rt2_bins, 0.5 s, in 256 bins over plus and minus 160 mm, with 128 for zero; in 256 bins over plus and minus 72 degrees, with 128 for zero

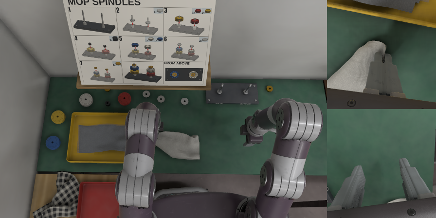R 360 -249 122, -1 0 -100, -100 9 1, 55. L 429 128 31, -1 0 -100, 100 -9 -1, 2. Base. Camera 105 100 1287, 32 -2 -95, -7 -100 -1

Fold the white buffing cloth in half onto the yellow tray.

0 130 134 127 128 128 128 106 129 129 126 128 128 128 244 128 128 128
